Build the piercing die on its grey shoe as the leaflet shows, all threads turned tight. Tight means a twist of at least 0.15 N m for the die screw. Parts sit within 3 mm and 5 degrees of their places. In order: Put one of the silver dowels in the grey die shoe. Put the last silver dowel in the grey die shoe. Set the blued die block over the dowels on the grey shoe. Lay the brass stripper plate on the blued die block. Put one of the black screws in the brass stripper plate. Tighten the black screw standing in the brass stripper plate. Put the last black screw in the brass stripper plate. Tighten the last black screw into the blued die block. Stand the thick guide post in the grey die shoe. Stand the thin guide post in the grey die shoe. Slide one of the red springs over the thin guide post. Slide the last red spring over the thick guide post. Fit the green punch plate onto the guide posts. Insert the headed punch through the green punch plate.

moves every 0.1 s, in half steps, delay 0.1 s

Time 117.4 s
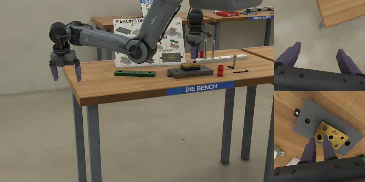C519 R578622736500600500449500414022e644523726 L426618624506597524598499481094e504575582

hold
hold
hold
B500500495
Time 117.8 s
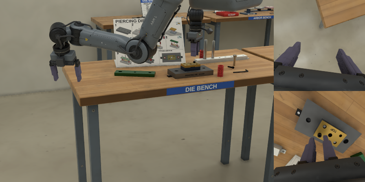C519 R578619736500600500449500414022e645522726 L426618624506597524598499481094e504575582

B500500482
B500500465
B500500450
B500500441
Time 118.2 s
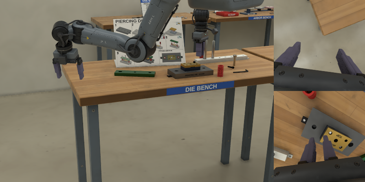C519 R588619736500600500442500418022e651522723 L428618636508597524597499474094e504575586

B499500439
B499500444
B500500456
B500500473
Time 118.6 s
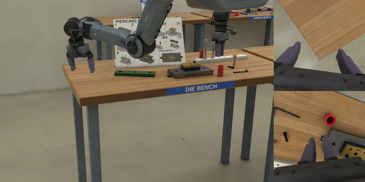C519 R614619733500600500429500430022e673522708 L438618662512597522590498457094e503575600

hold
hold
hold
hold
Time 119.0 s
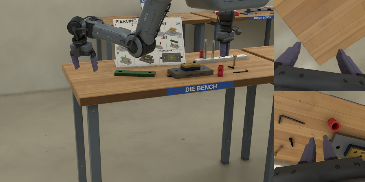C519 R617619731500600500427500432022e679522704 L440618666512597521589499455094e504575604

hold
hold
R513504513503504501504
R528508526508508504500
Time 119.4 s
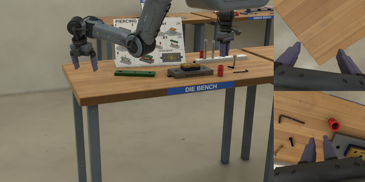C519 R618619732500600500427500432022e679522704 L440618667512597522589499455094e504575604

R537510534515514506500
R536510538520518508500
R537510540523522511500
R539508541523524513500
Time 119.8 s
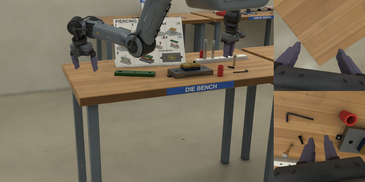C519 R625622740496599512419503441026e684518700 L440618667512597522589499455094e504575604

R539508541524524515500
R537510540522522516500
R534514539520522516500
R532516538520520514500
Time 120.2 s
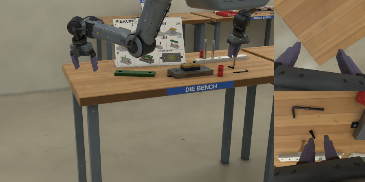C519 R634624749489595530410502457026e691513695 L440618667512597522589499455094e504575604

R523522530514512510500
R513524521508506506500
R506516511
hold
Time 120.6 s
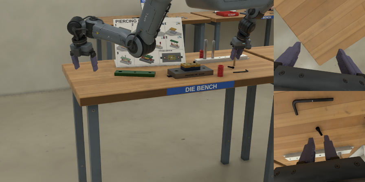C519 R638628755485591539406500465026e692513694 L440618667512597522589499455094e504575604

hold
hold
hold
R498520507501502502500
R496540514
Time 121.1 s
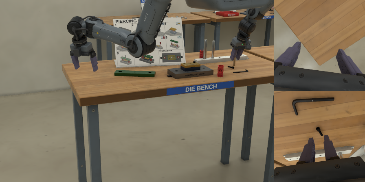C519 R638629755485591539406500465026e692513694 L440618667512597522589499455094e504575604

R494548515
R494548515
R496540512
R496530508
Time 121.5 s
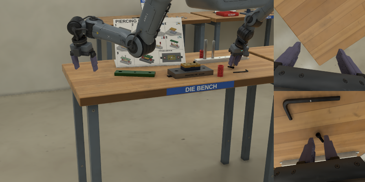C519 R637640759485591539406499466026e688521696 L440618667512597522589499455094e504575604

R499516504
hold
hold
R500500500502500499474
hold
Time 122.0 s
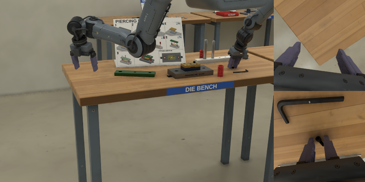C519 R637642759485591539406499466026e686524696 L440618667512597522589499455094e504575604

R500500500500500500500
hold
hold
hold
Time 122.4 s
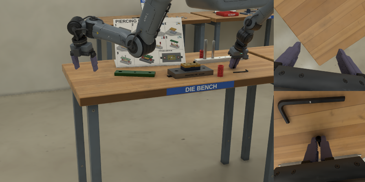C519 R637642759485590540406500466012e686524696 L440618667512597522589499455094e504575604

hold
hold
R497480499500498500500
R492460496503490497500
R483454493509470490500
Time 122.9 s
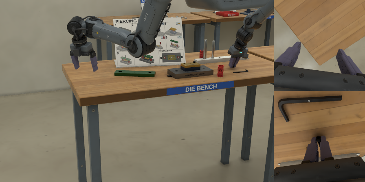C519 R636639759485590540407500464012e687523696 L440618666512597522589499455094e504575604

R473458488514450485500
R465464484519440481500
R460468482520436478500
R459472480522434478500
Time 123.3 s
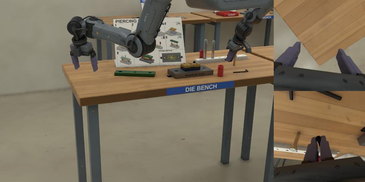C519 R630631756480588544427517433012e690517695 L440618667512597522589499455094e504575604

R457474481524434477500
R459476480524436477500
R457476479526436478500
R455476479528436478500
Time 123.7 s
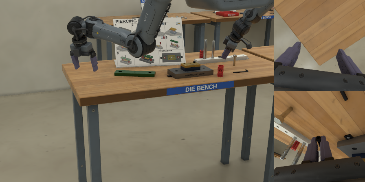C519 R621625752472583547472540413012e691515694 L440618667512597522589499455094e504575604

R454478478528438476500
R454480478528438476500
R454482478530438477500
R454482478532438476500
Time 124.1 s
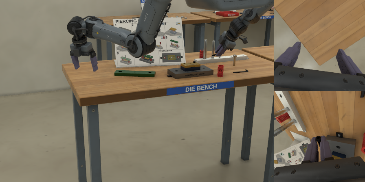C519 R611620747463579549522559422012e692515694 L440618667512597522589499455094e504575604

R454482476535440478500
R452482478535440478500
R452484476537442477500
R452484476538442476500e490510508
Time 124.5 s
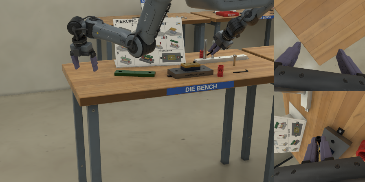C519 R600616742453573550561567459012e691516694 L440618667512597522589499455094e504575604

R451486474538442476500e491506510
R452486478539444478500
R453488474542444479500
R452490472544446479500
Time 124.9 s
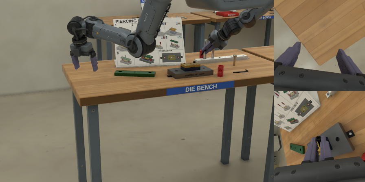C519 R590613736444567549579560509012e689518695 L440618667512597522589499455094e504575604

R451492474544446479500
R449492475544448481500
R451494474546448480500
R450498472549448481500
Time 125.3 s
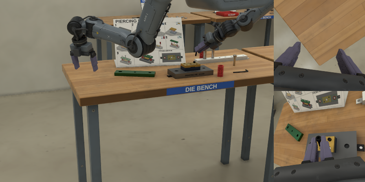C519 R579611730434560545573536558012e687523696 L440618667512597522589499455094e504575604

R451504474549450483500
R456516475544458485500
R461528477536466488500
R477536487521480493500
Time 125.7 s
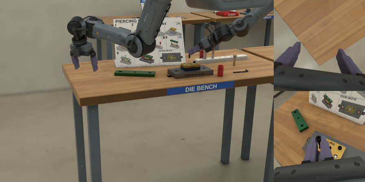C519 R569613724426554541550503587012e682529698 L440618667512597522589499455094e504575604

R492534496
R500520500
hold
hold
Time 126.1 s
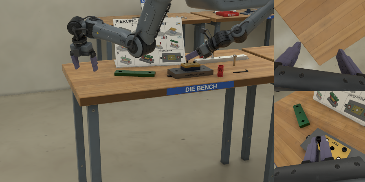C519 R566619723425553540545497589012e678535698 L440618667512597522589499455094e504575604

hold
R501504502504500505500
R499508503506500511500
R499508503505500513500
R501508502505500509500
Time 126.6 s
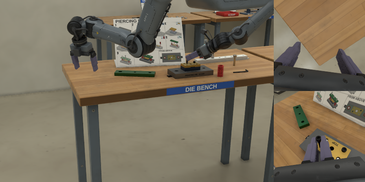C519 R566620724423549540545497589012e678537698 L440618667512597522589499455094e504575604

R503510501504500505500
R500512500
hold
R500502500
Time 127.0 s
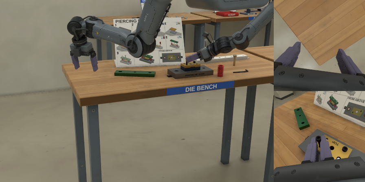C519 R567622724420544542545497589012e677539697 L440618667512597522589499455094e504575604

hold
hold
R500512500499500498500
R500520500497500497500
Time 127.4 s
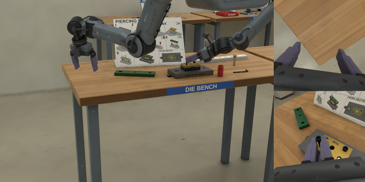C519 R567622724421544542545497589012e677540697 L440618667512597522589499455094e504575604

R500514500492500490500
R502506499489500480500
R503502501487500473500e499468522
R504502499485500469500
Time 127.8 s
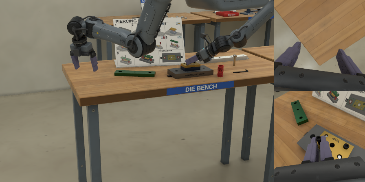C519 R567625724426555539545498589012e676539698 L440618667512597522589499455094e504575604

R504502499483500468500
R506502498482500466500
R506502498482500466500
R504504499483500468500
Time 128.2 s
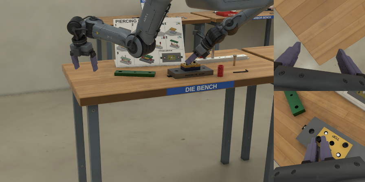C519 R567626724442575531544498590012e674533703 L440618667512597522589499455094e504575604

R506506498482500466500
R506504498482500466500
R506504498482500466500
R506506498482500466500
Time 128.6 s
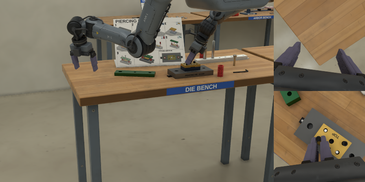C519 R567626723462590520544499590012e665532709 L440618667512597522589499455094e504575604

R506506498484500465500
R506506498484500465500
R506504498485498467500
R506504498486500471500
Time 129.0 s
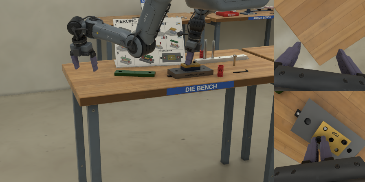C519 R568627723485599508544499590012e650533714 L440618667512597522589499455094e504575604

R504504499488500477500
R503502501493500485500
R503500501497500492500
hold
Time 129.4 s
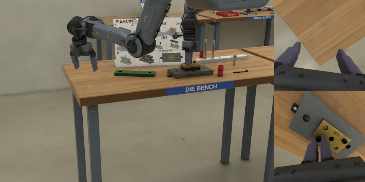C519 R568628723500600500544500590012e637534716 L440618667512597522589499455094e504575604

hold
R503500501500500500510
R503500501500500500508
hold
hold
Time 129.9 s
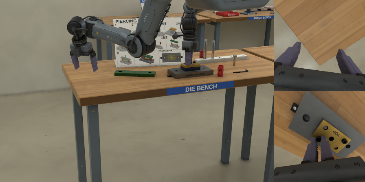C519 R569628723500600500544500590020e636534716 L440618667512597522589499455094e504575604

hold
R497502499
hold
hold
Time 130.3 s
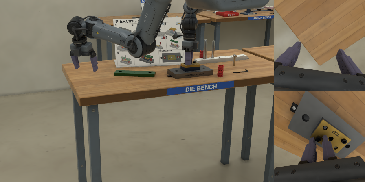C519 R569628723500600500544500590020e636534716 L440618667512597522589499455094e504575604

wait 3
R491500503501488502500
R483500506501472502500
R487500505500444500500
R496500501500416500500
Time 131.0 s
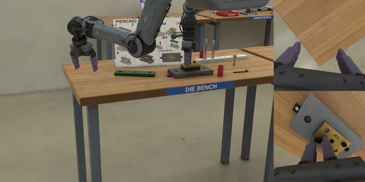C519 R567628724499600501535500594020e635533717 L440618667512597522589499455094e504575604

R501498502500404500500
R501500502500402500500
R498500501500402500500e492476509
R499500498500402500500
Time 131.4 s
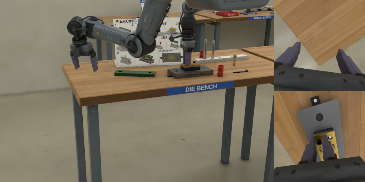C519 R566628724499600500467499595020e633530718 L440618667512597522589499455094e504575604

R500498500500402500500
R500500500500408500500
R500500500500444500500
R500500500500480500500
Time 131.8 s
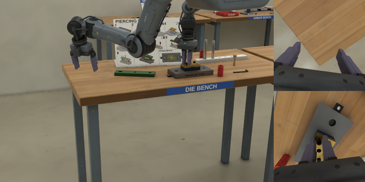C519 R566628724499600500413499549020e632526720 L440618667512597522589499455094e504575604

hold
R500500500500500500480
hold
hold
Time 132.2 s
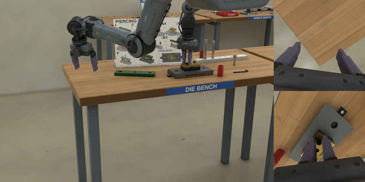C519 R566628724499600500409499541020e632525720 L440618667512597522589499455094e504575604

hold
hold
hold
R500500500500508500500
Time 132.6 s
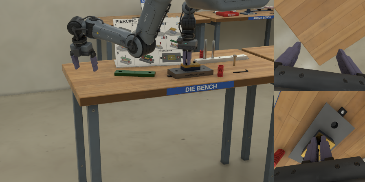C519 R566628724500600500409500541011e632525720 L440618667512597522589499455094e504575604

R500500500500544500500
R500500500500584500500
R500500500500600500500
R500500500500602500500
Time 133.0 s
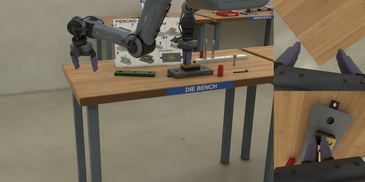C519 R566628724500600500434500575011e632527719 L440618667512597522589499455094e504575604

R500500500500604500500
R500500500500602500500
R500500500500602500500
R500500500500604500500
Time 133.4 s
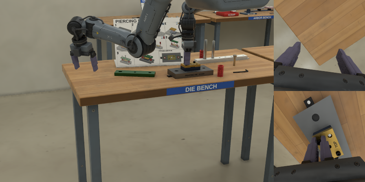C519 R566628724500600500506500600011e634531717 L440618667512597522589499455094e504575604

R500500500498604501500
R500500500498602501500e501504497
R500500500500602500500e501494502
R500500500500604500500
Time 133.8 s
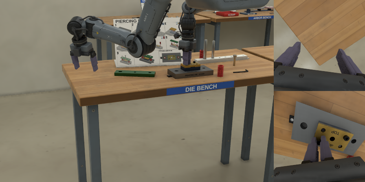C519 R566628724500600500575500566011e634534716 L440618667512597522589499455094e504575604

R500500500500604500500e502500499
R500500500500604500500
R500498500500604500500e501496502
R500498500500602500500e501492504
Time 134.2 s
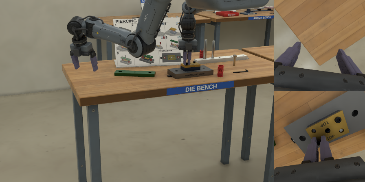C519 R566628724500600500600500493011e635535716 L440618667512597522589499455094e504574604

R500498500498602501500
R500498500500604500500e502498499
R498498501500604500500
R498498501500602500500e501496502
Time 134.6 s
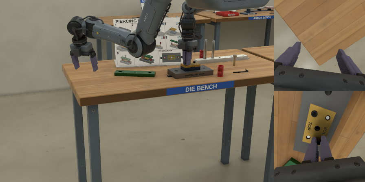C519 R566628724500600500566500425011e634534716 L440618667512597522589499455094e504574604

R498498501501604502500e501494504
R498498501501604502500
R498498501500604500500e502498499
R498498501498604501500
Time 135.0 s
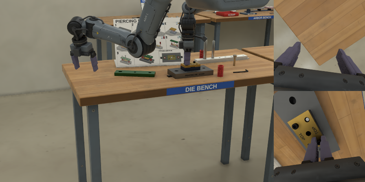C519 R566628724500600500493500400011e635534716 L440618667512597521589499455094e504575604

R498498501498602501500e502502499
R498498501500602500500e499496503
R498498501501604502500
R498498501501604502500
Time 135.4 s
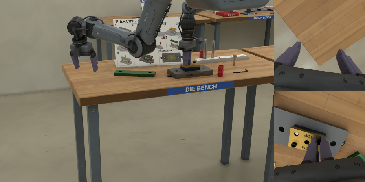C519 R566628724500600500425500434011e634534716 L440618667512597522589499455094e504575604

R498498501500602500500e504512494
R498498501498596501510
R498498501498560501508
R498498501500520500500
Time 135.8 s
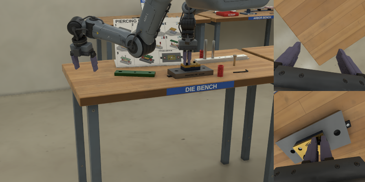C519 R566628724500600500400500501011e635537715 L440618666512597522589499455094e504575604

hold
hold
R502500499500500500500
R502500499
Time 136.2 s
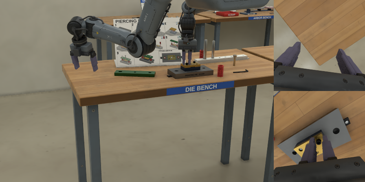C519 R566628724500600500400500504019e635538715 L440618667512597522589499455094e504575604

hold
hold
R502502499500488500500
R504502499500472500500
R502502499500440500500
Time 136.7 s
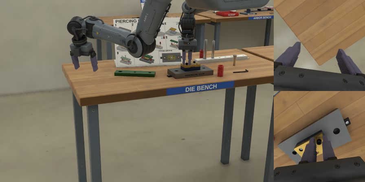C519 R566628724500600500400500501019e635538715 L440618667512597522589499455094e504575604

R500500500500410500500
R500500500500396500500e497478510
R501500502500394500500
R501500502500394500500
